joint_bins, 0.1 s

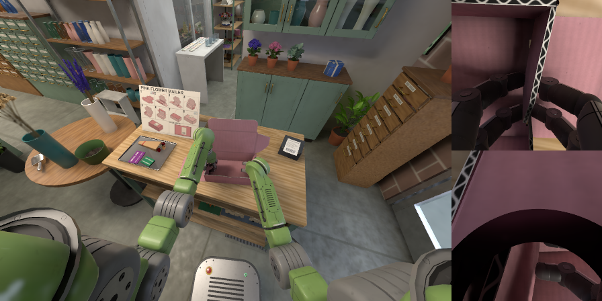R joints -17 -13 44 74 11 -86 -45, 596 -105 25, 58 -7 -81, 6 100 -4, 24, tips 19 -18 129, 18 22 128, -18 15 128, -18 -15 131. L joints -6 5 58 36 41 -120 -43, 575 144 21, 3 0 -100, 0 100 0, 0, tips 19 6 145, 18 -8 145, -18 -4 143, -18 10 145. Torso joints 745. Base. Camera 110 6 729, 65 6 -76, 9 -100 0

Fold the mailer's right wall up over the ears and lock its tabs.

129 129 127 127 128 129 127 7 128 133 126 128 122 124 128 122 124 128 134 123 128 128 128 128 128 128 128 0 128 128 128 128 128 128 128 128 128 128 128 128 128 128 128 128
